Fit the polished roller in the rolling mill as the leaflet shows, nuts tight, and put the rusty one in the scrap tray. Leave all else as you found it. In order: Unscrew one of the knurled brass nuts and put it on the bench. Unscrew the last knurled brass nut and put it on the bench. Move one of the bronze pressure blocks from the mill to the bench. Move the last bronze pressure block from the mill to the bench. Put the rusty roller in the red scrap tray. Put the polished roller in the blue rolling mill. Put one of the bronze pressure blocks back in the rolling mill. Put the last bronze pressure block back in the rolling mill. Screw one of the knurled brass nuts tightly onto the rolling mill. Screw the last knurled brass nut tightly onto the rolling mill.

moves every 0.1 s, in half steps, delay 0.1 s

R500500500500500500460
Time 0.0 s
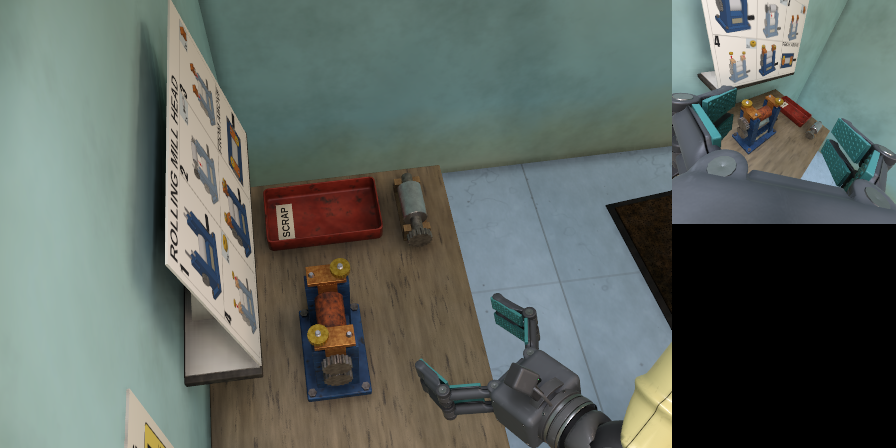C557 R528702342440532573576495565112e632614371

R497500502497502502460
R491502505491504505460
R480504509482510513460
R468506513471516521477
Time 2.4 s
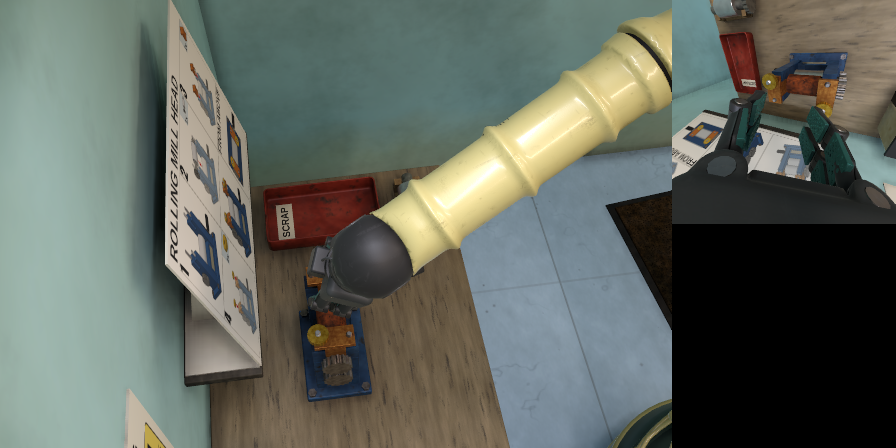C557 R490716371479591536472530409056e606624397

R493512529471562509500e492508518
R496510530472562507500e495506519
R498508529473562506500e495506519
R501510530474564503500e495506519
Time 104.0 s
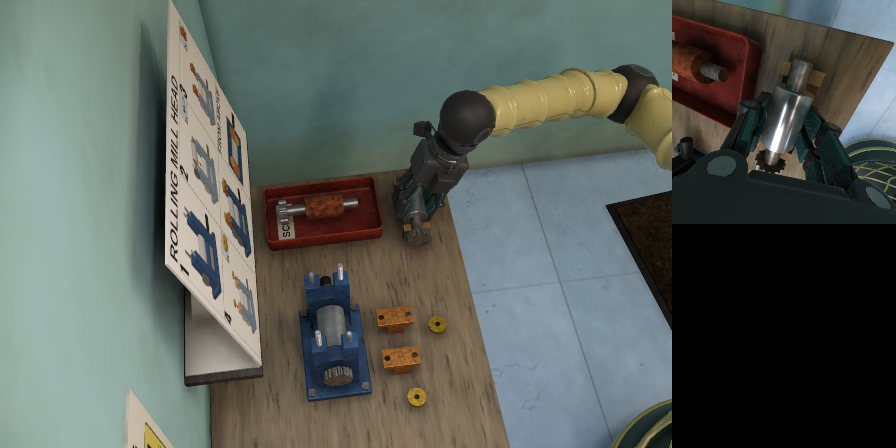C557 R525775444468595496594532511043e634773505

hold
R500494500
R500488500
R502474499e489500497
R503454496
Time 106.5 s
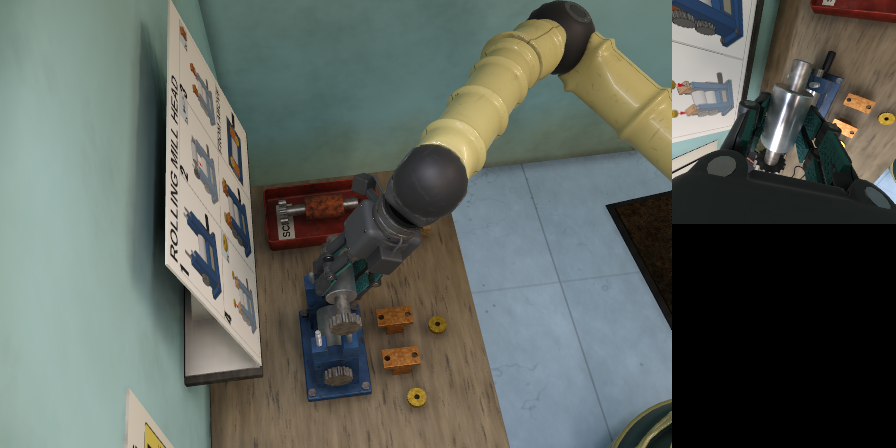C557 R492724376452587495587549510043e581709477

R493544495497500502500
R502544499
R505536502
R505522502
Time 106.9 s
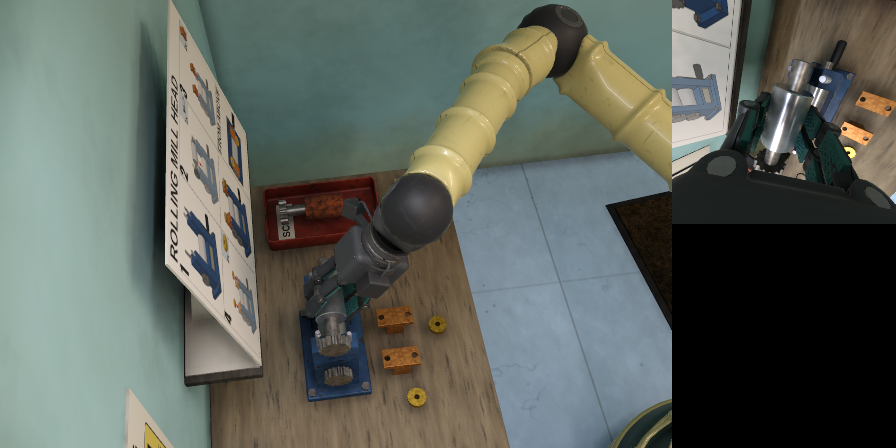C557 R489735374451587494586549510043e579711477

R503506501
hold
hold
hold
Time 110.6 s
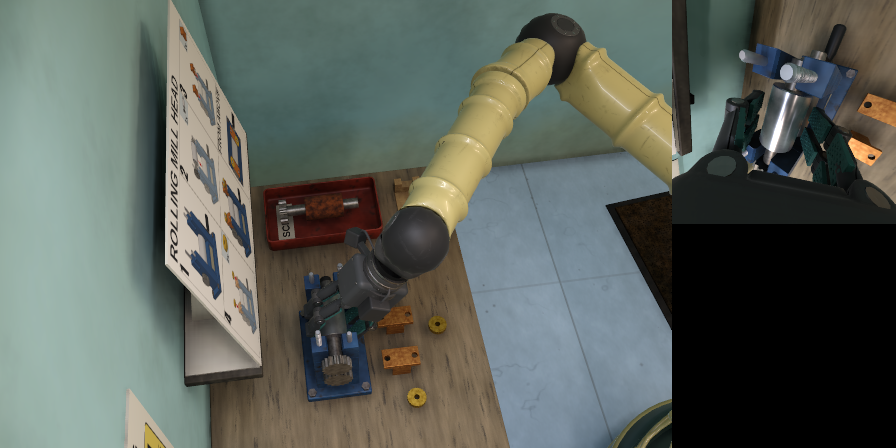C557 R489752374451587494586550510060e580717479

R499500498
hold
hold
R510482501
R522462502
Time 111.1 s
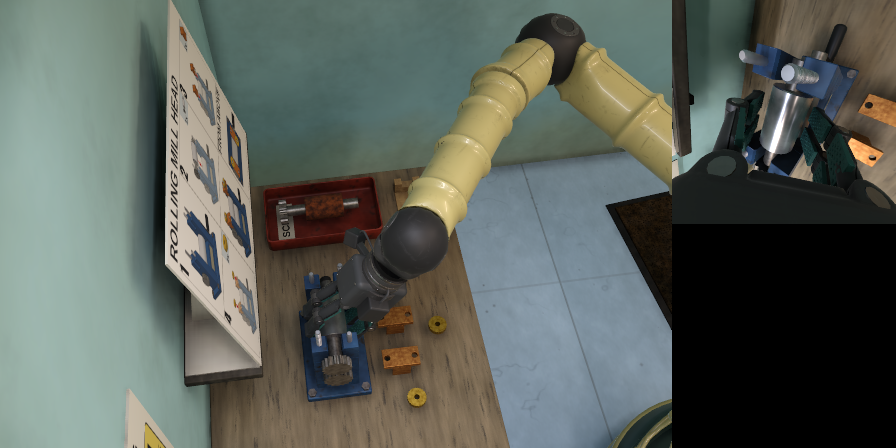C557 R489752374451587494586550510060e580717479

R535440501
R543428503
R547426506503496501500
R547434506507490501486
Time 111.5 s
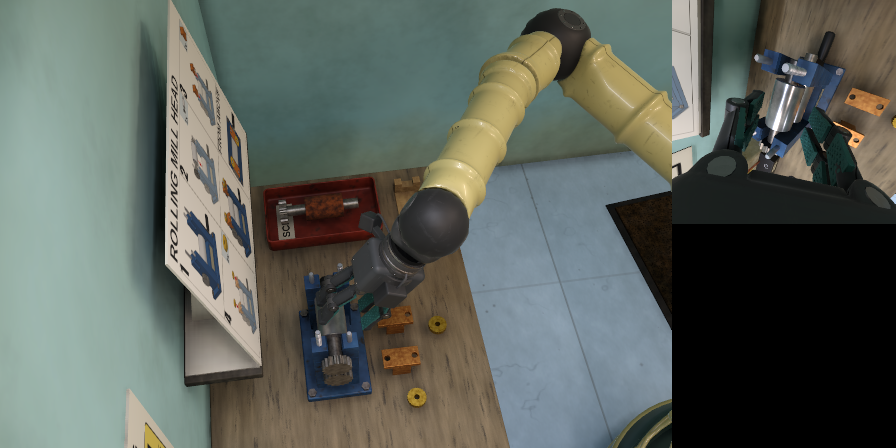C557 R496740375450587493586550510060e583715481

R543454508512482500500
R540476510516472500500
R537496513522462502500
R536512514527456503500
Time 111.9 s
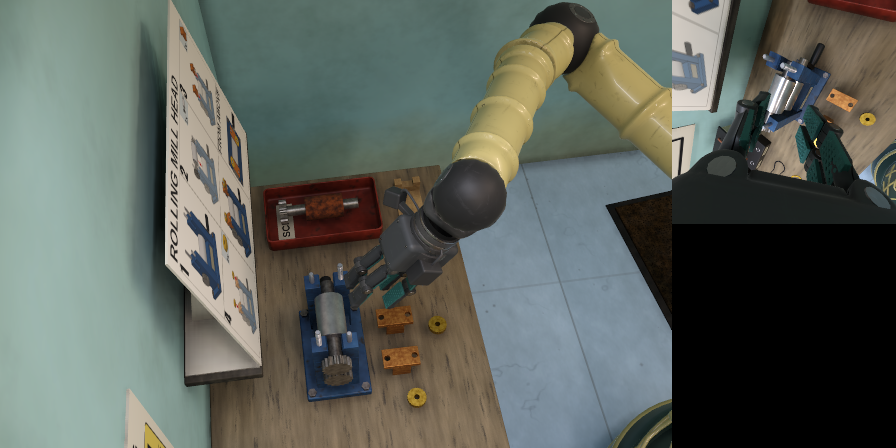C557 R505730377450587493583550525046e586715483

R533524514528452505500
R528530514528452505500
R524536514529452502500
R519542513529450502500
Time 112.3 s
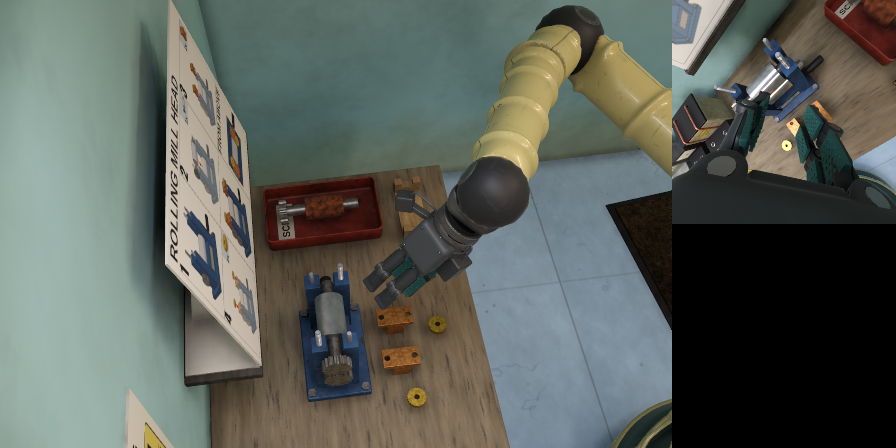C557 R512735380449586493565543562046e590721488

R511550512529450502500
R508556514530450504500
R503558514530452504500
R503558514529452502500
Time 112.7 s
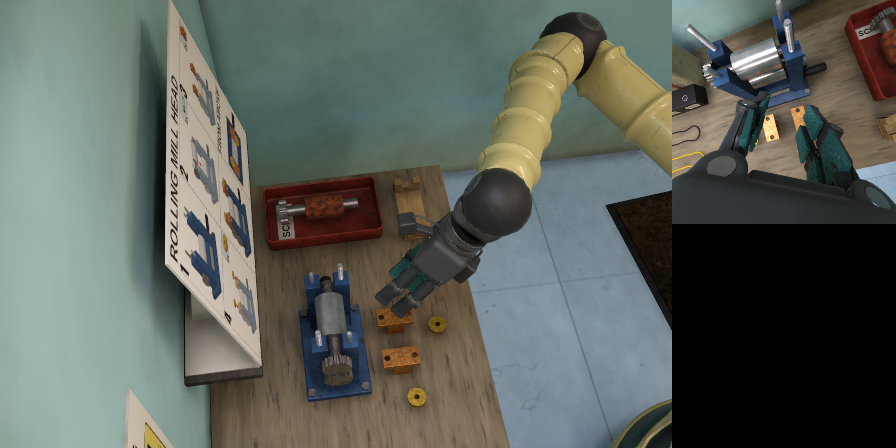C557 R515746383450586493535527590046e594728492

R502560512529452502500
R502558512527454503500
R502542508520464503500
R503526505513476502500
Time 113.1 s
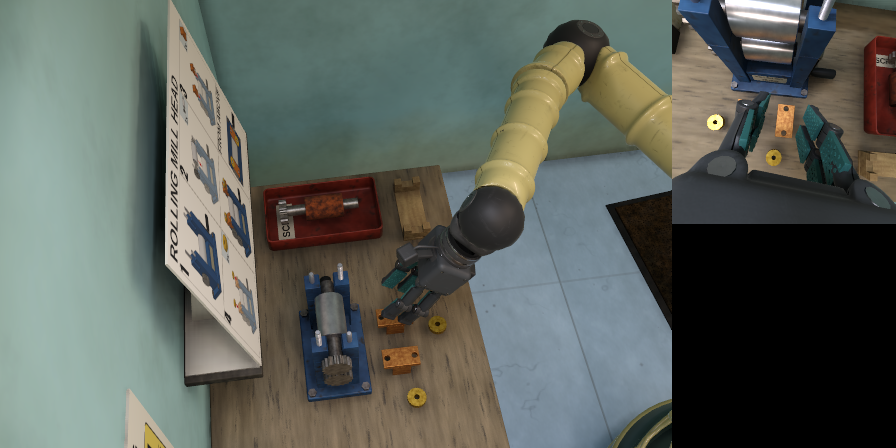C557 R515759386450586494499507600046e598735494

R502512503
hold
R501500497500500500500
hold
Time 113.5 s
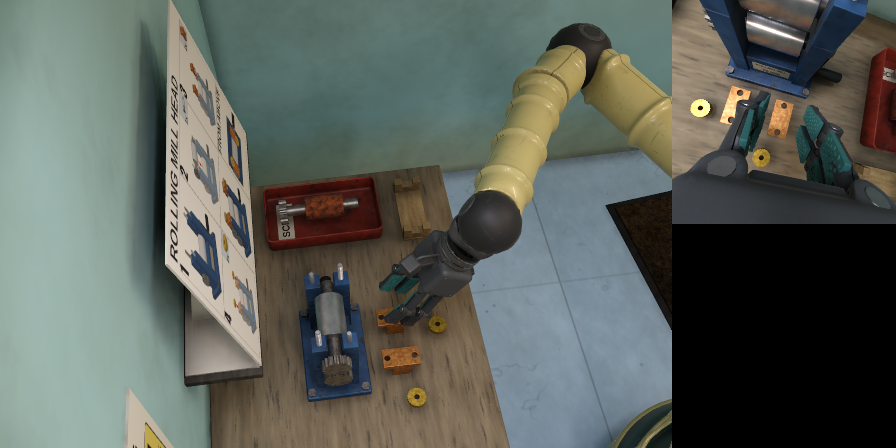C557 R515762388450586493489501599046e600737495

hold
R500498500
hold
R500498500
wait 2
R500508500
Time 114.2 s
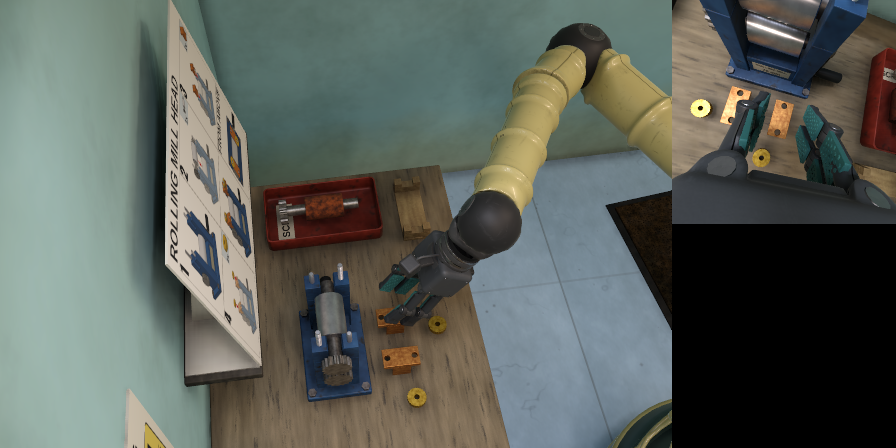C557 R515762387450586493489501599046e600737495

R500520500
R500536500
R502544499
R502542499
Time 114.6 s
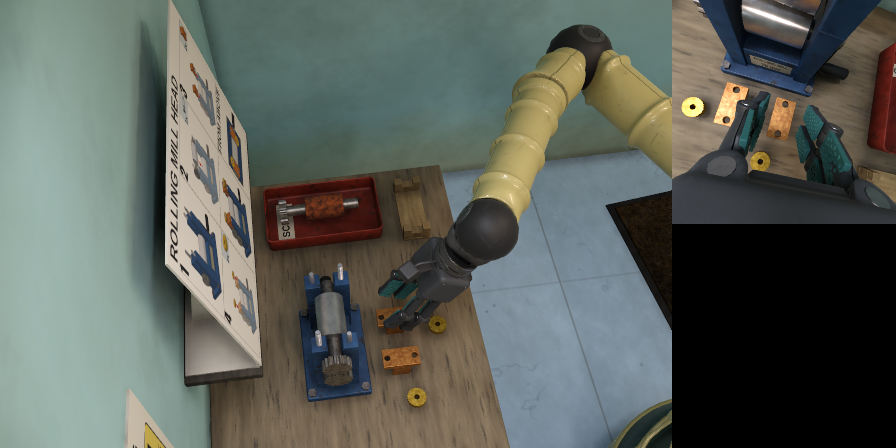C557 R515768388450586493489501599046e600738496

R502536499
R502526499
R502514499
hold
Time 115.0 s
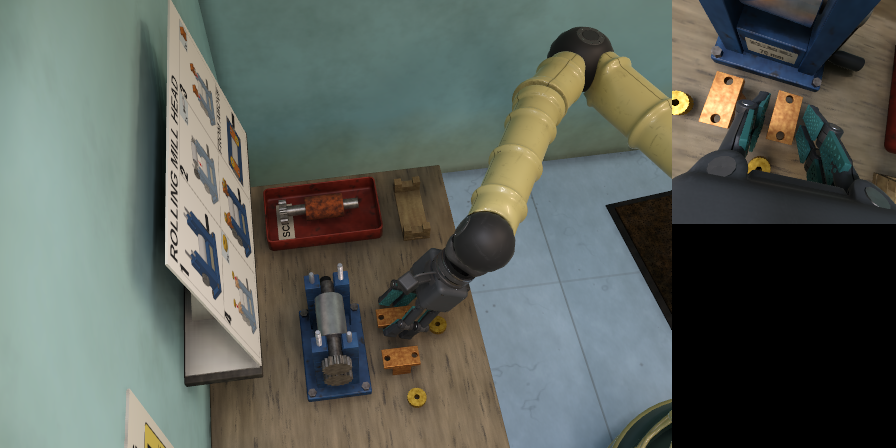C557 R515776388450586493489501599046e601740496

hold
R500500500500500500475
hold
hold
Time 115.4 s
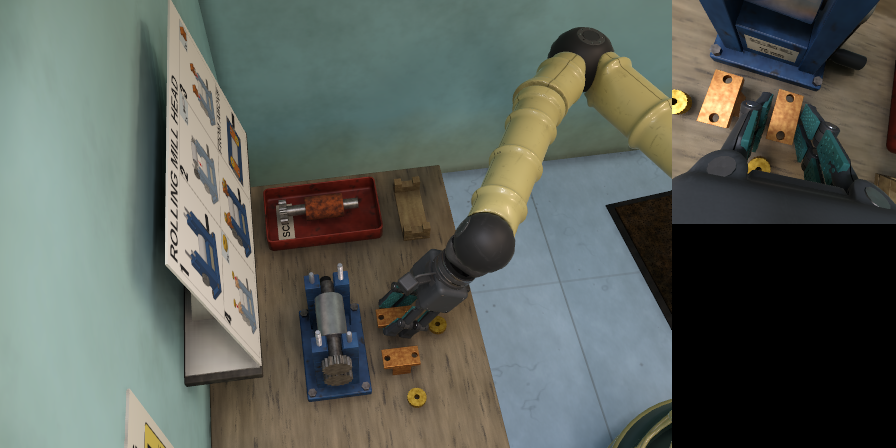C557 R515776388450586493489501599031e601740497

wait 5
R501500497
hold
hold
hold
R501478497
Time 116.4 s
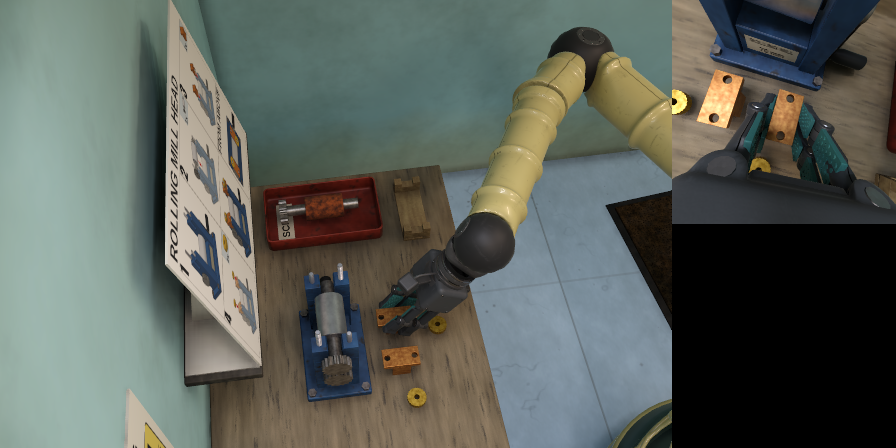C557 R515776388450586493489501599030e601740496

R501450497
R499418498
R497396499
R496388500
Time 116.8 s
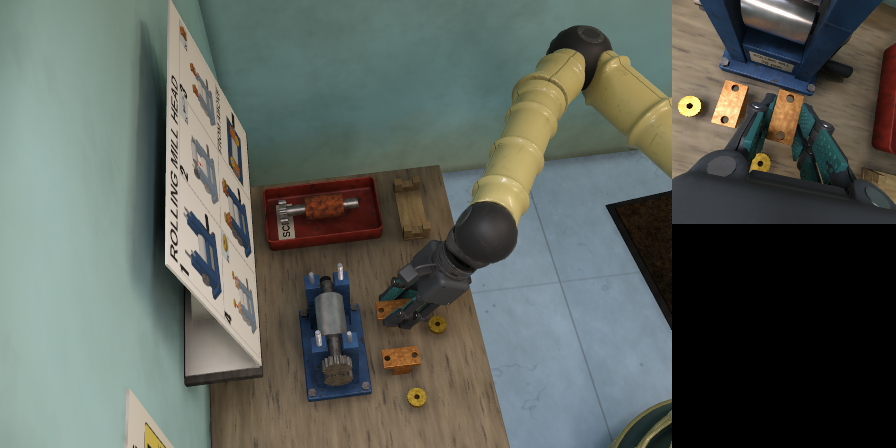C557 R515766387450586493488501599030e600738496

R495388498
R495388498
R490390499
R479400500e474458478
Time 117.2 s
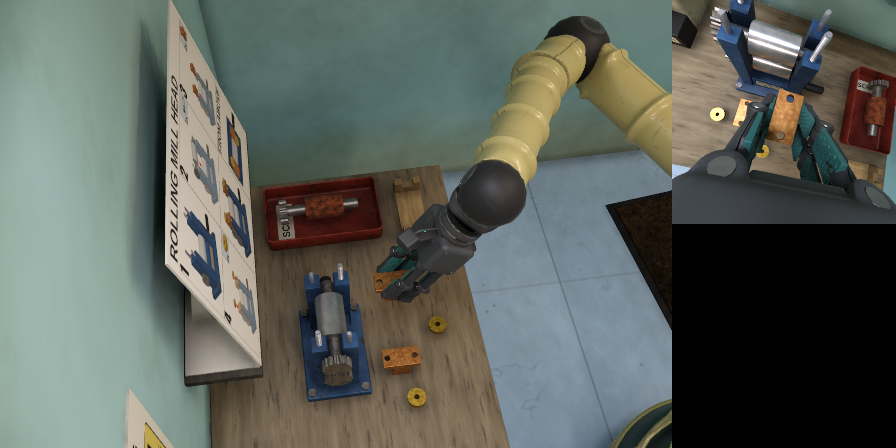C557 R514743388450586493488501599030e596730493

R468412500
R449436499
R434452501
R423474502
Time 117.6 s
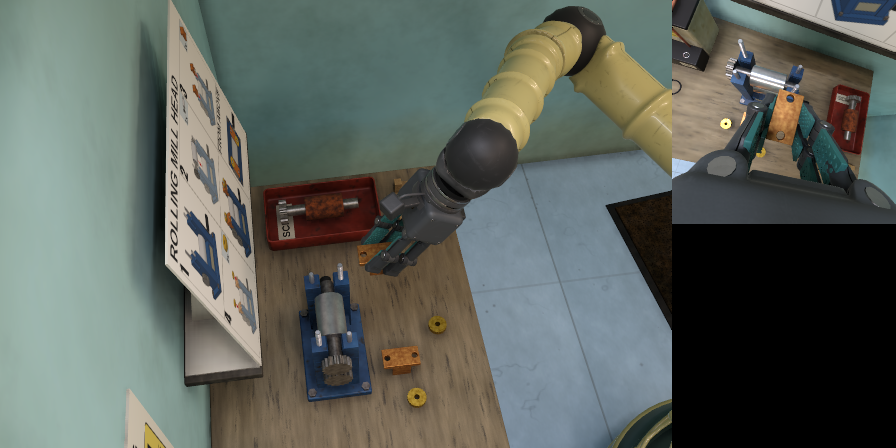C557 R506724388450586493488501599030e591720488

R421494503501498502500
R441514501
R466528501
R485536502
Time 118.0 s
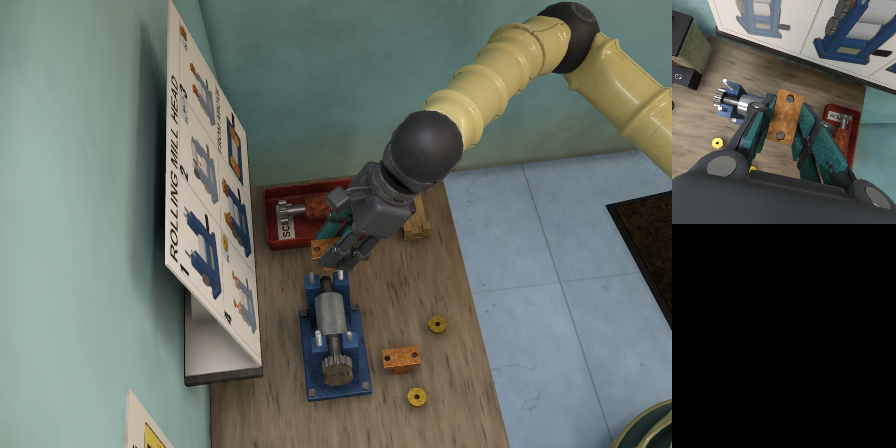C557 R491723388451587493487501599030e586715483

R497540499
R502532499
R502522499
hold
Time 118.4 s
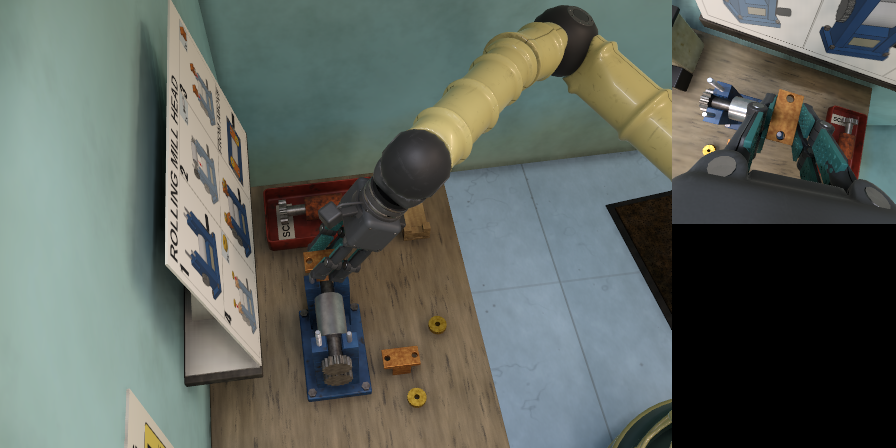C557 R488731388450586493488501599030e586717484

hold
R503496498
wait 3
R502498499
R502500499
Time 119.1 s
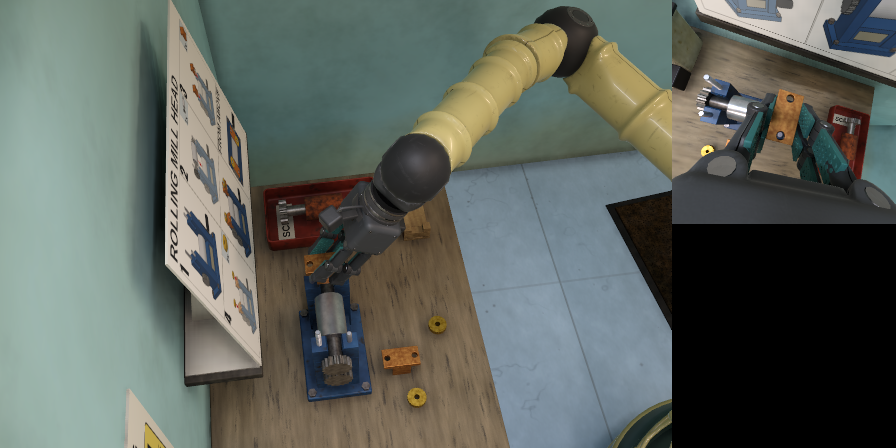C557 R488732388450586493488501599030e586718484

R502502499
R502506499
R502510499
R502514499
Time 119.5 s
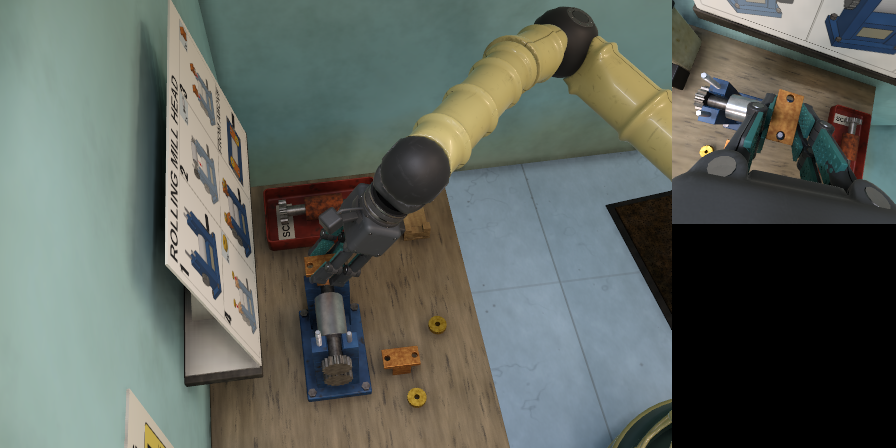C557 R488734388450586493488501599030e587718485

R502516499
R502518499
R502518499
R502518499
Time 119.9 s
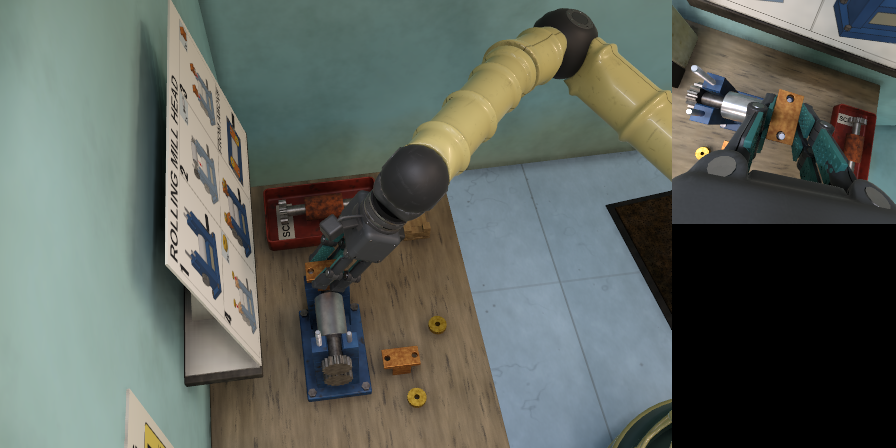C557 R488738388450586493488501599030e587720485

R502514499
R502508499
hold
hold
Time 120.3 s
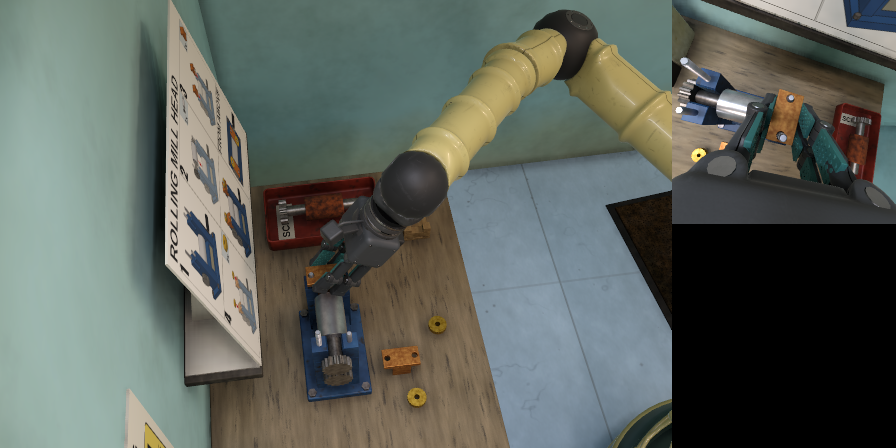C557 R488741388450586493488501599030e587721486

hold
R502498499500500500500
hold
hold
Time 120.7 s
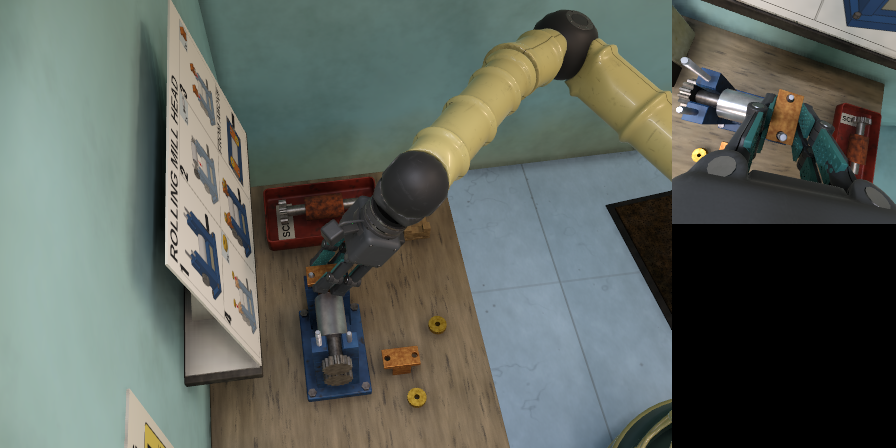C557 R489741388450586493488501599030e588721486

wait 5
R502498499500500500515
R502498499500500500513
hold
hold
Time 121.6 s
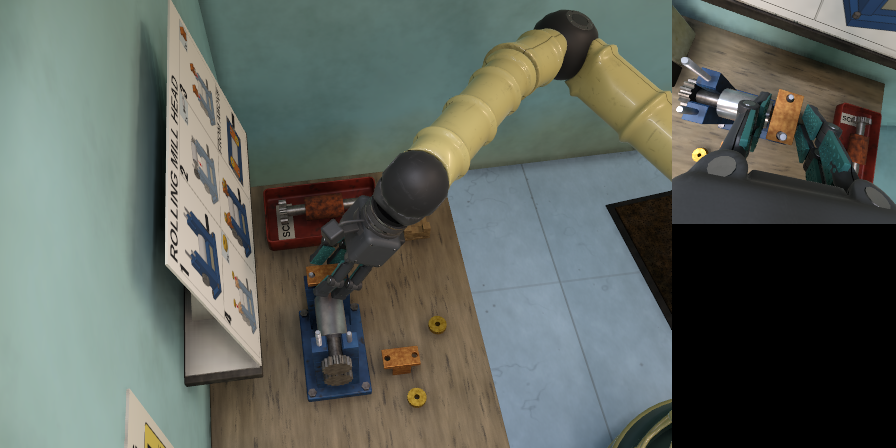C557 R489741388450586493488501599044e588721486

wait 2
R506490499
R513480499
R523462501
R533450502502500499503
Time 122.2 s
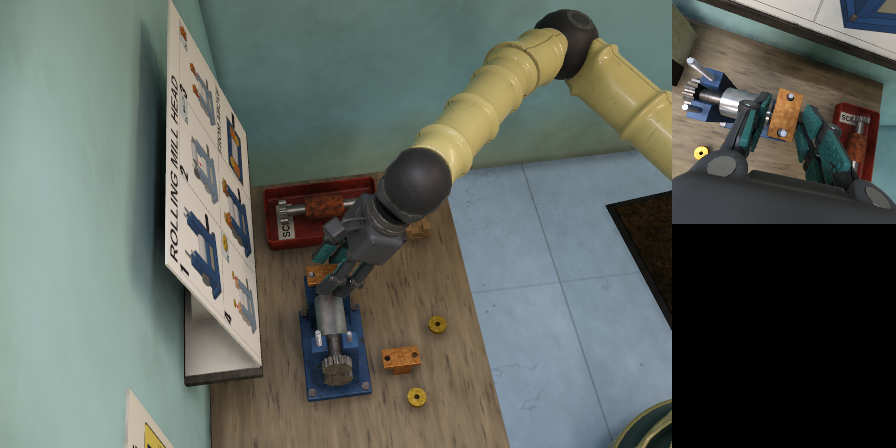C557 R490739388450586493488501599044e588721486

R546450497
R557460491
R564494480
R567528472
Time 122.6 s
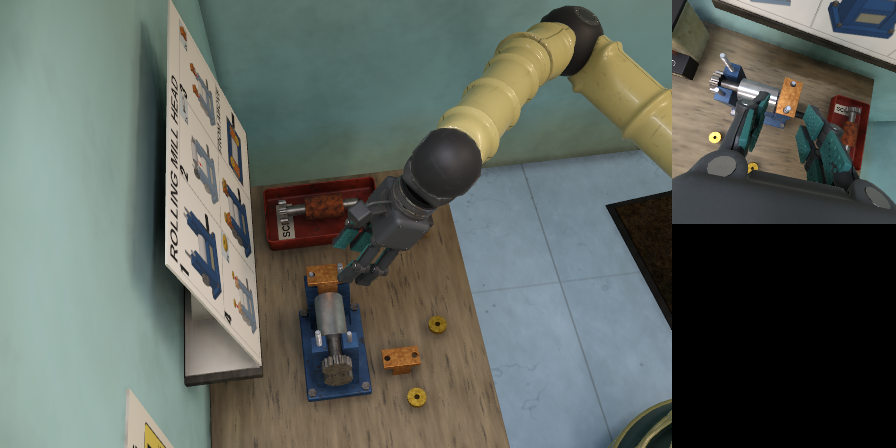C557 R499729388450586493488501599047e590720487

R558554465
R549566461
R538574458
R527580458
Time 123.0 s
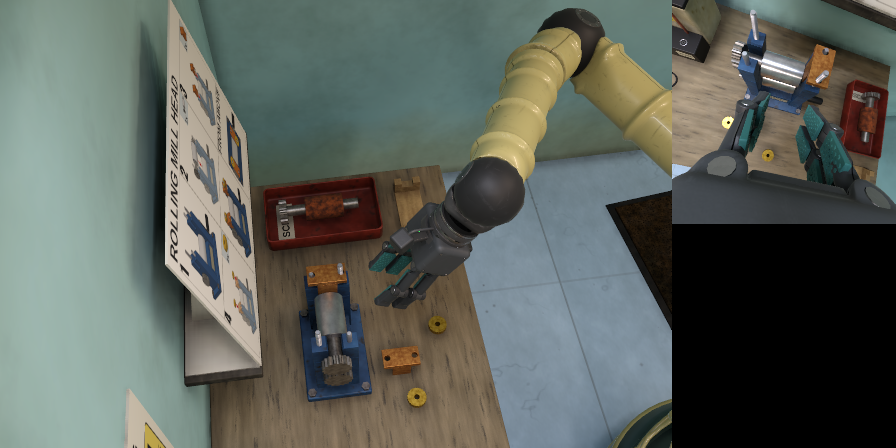C557 R512739381449586493488501599047e591723489

R518584458
R511582459
R507562468
R505538481
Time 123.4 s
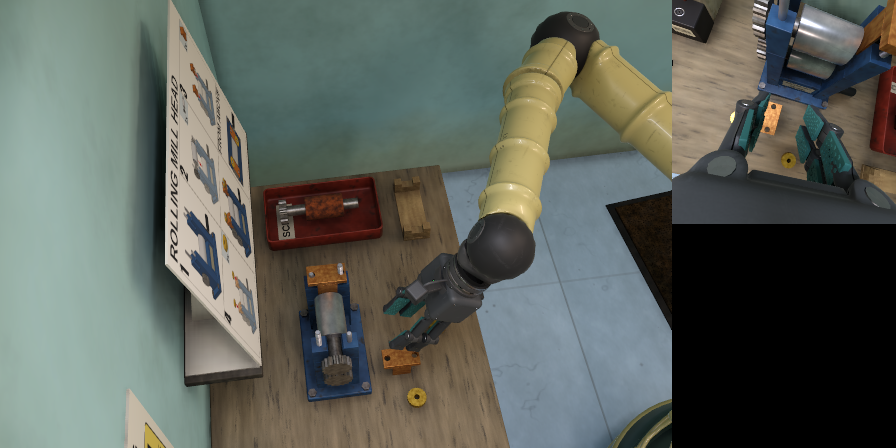C557 R517757372450586494488500599047e589723487

R504518491
hold
hold
R502498499
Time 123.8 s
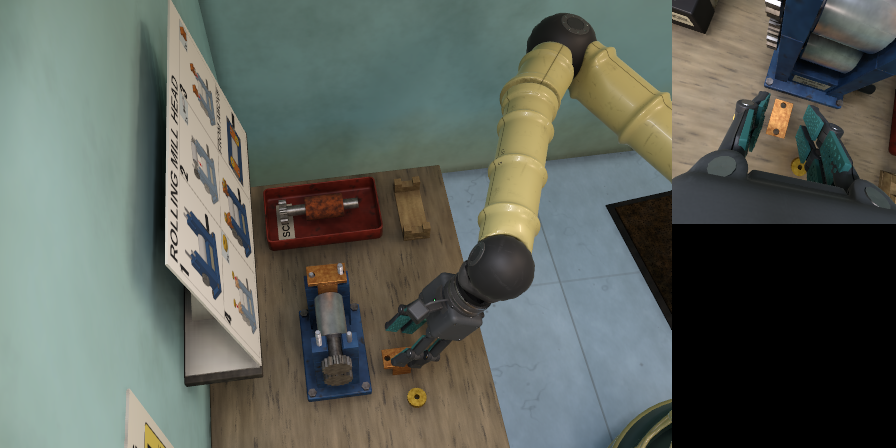C557 R517763370450586493488501599047e587723486

R502500499
R501508497
R501520497
R499534498
R499544498
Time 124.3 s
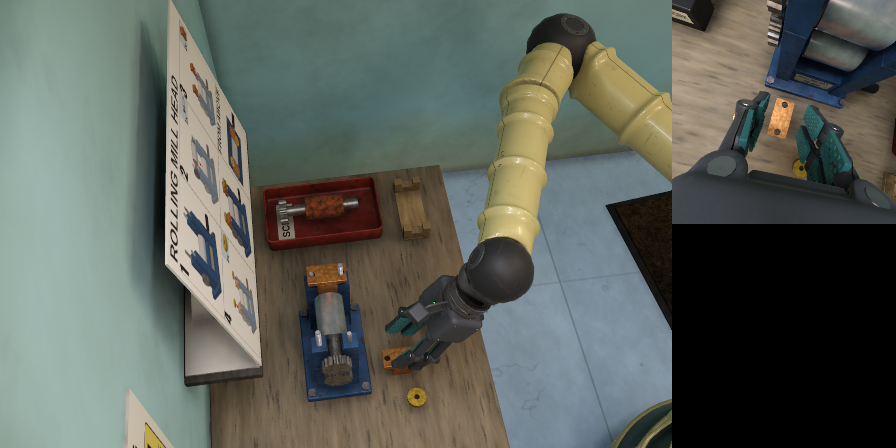C557 R517765369450586493488501599047e587723486

R502544499
R502536499
R502522499
R500514500
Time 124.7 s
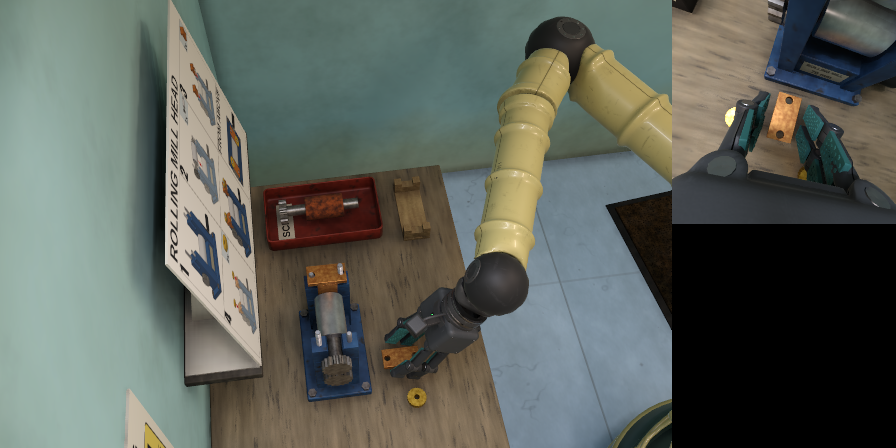C557 R517774369450586493488501599047e587725486

R500506500
hold
R502500499500500500474
Re499506498
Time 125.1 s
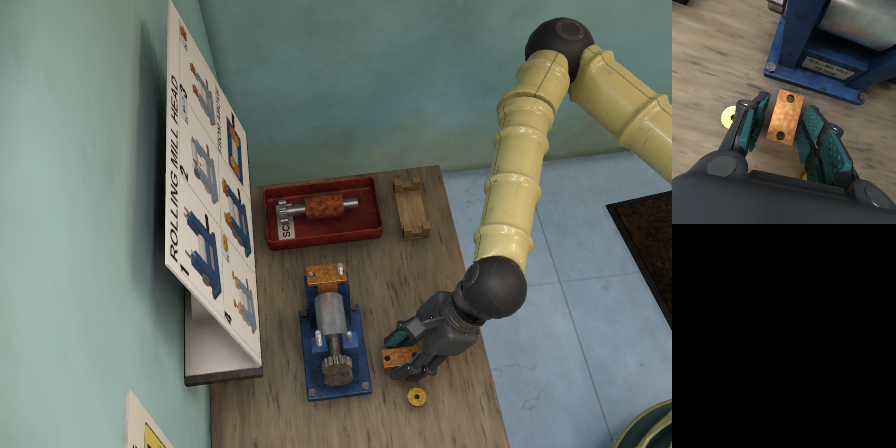C557 R517776369450586493488501599047e587726486

hold
hold
hold
hold
R500478500
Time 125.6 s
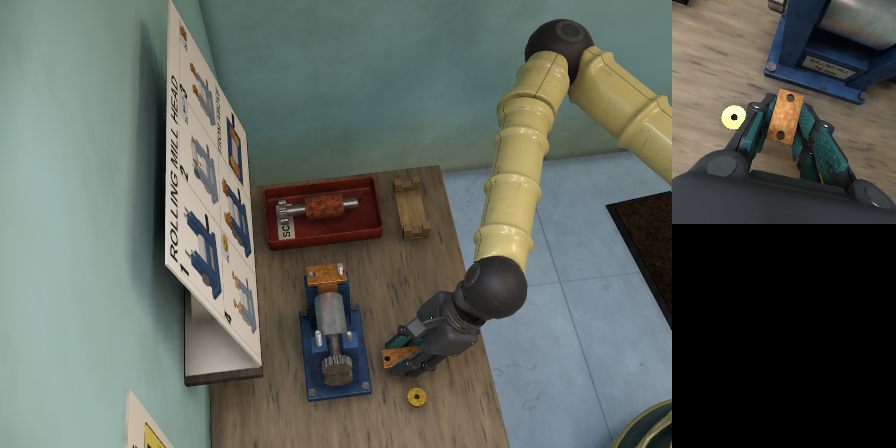C557 R517776369450586493488501599030e587727486

R499452498
R499422498
R498400497
R496392497
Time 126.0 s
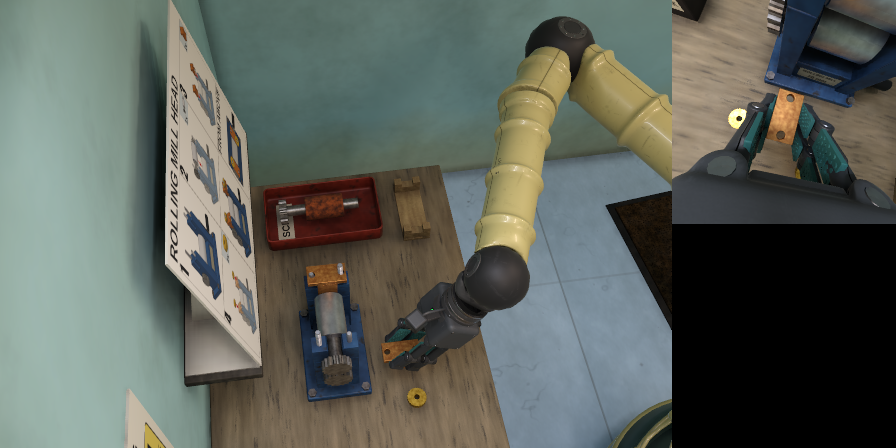C557 R517767369450586493488501599030e587724486

R496392497e490468487
R494392497e489466485
R490396494e487460482
R480406493
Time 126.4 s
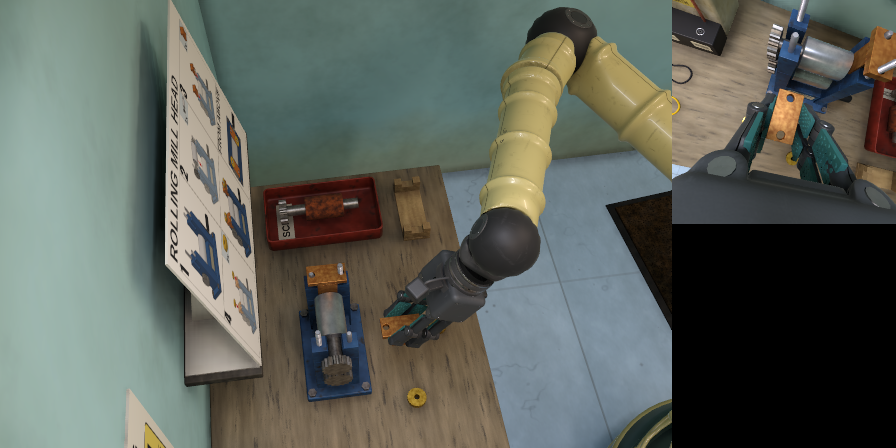C557 R516744369450587493487501599030e586717484

R466420489
R448440485501502502500
R435458482
R426478479
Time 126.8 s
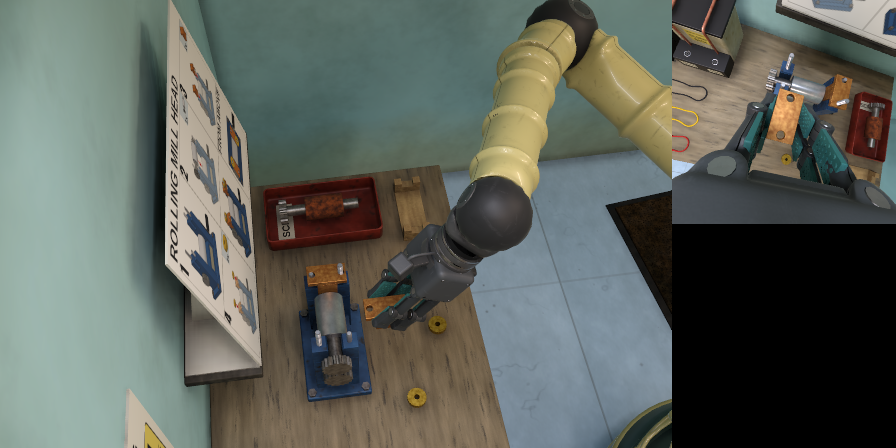C557 R508727367450587493488501599030e582707478

R429496480
R446514485e478498478
R467526491
R486530496
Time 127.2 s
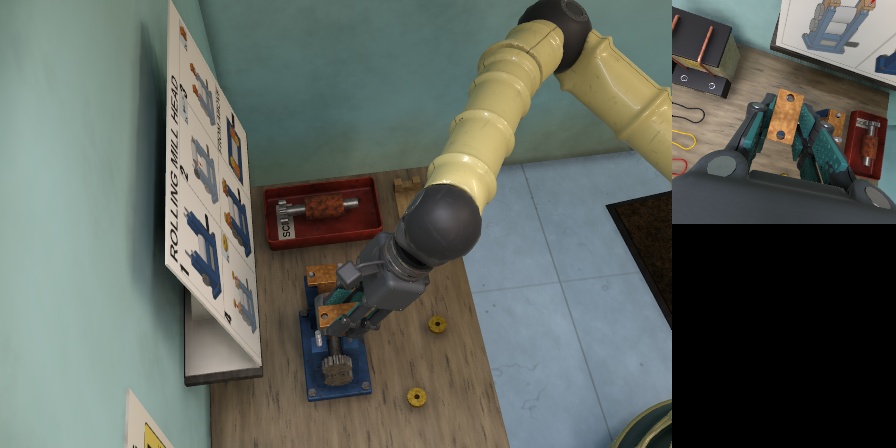C557 R494726363451587494488500599030e576702471

R498526497
R503518498
R502510499
R502504499
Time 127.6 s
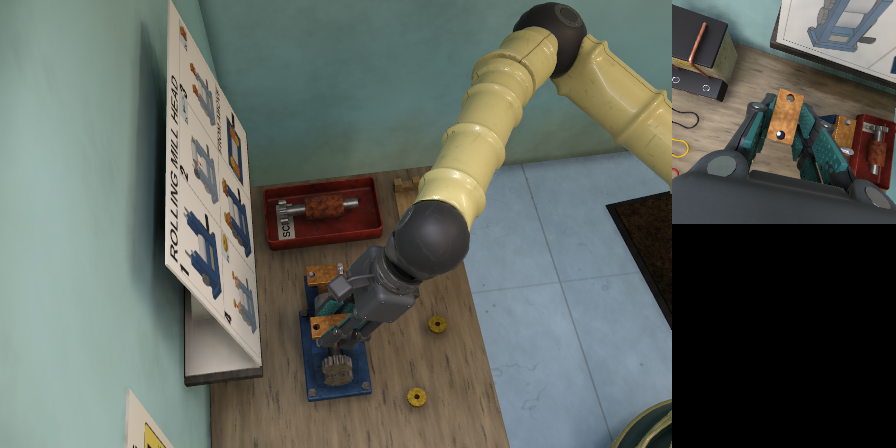C557 R492732362450586494488500599030e576704471

R502500499
hold
hold
R502498499
R502500499
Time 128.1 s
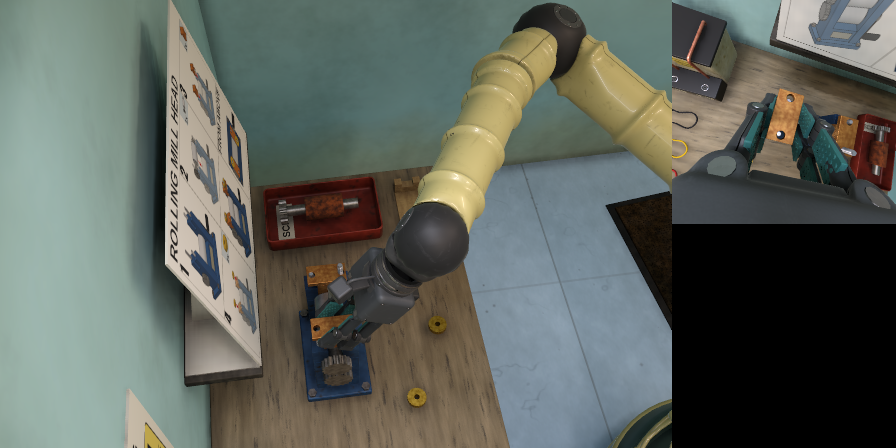C557 R492732362450586494488500599030e576704471

R503502501
R503506501
R503510501
R502514499
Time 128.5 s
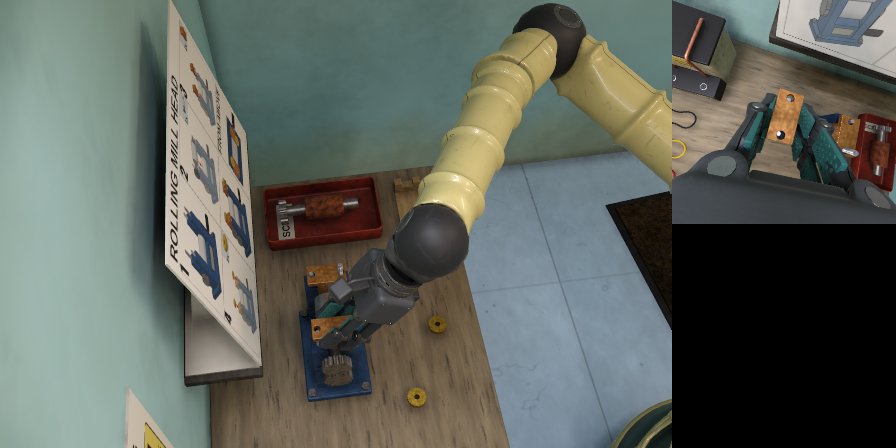C557 R492734363450586494488500599030e576705471

R502518499
R502520499
R502518499
R502528499
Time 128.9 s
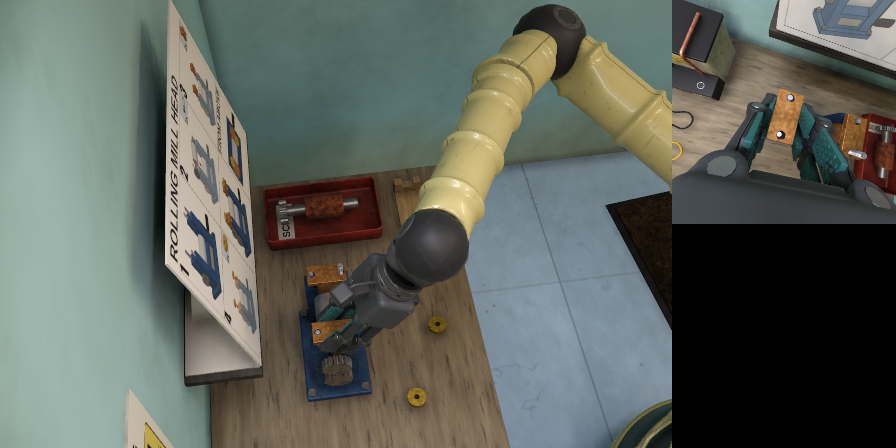C557 R492737363449586493488501599030e576706472

R502532499501500497500
R499530498
R502502499
R502500499
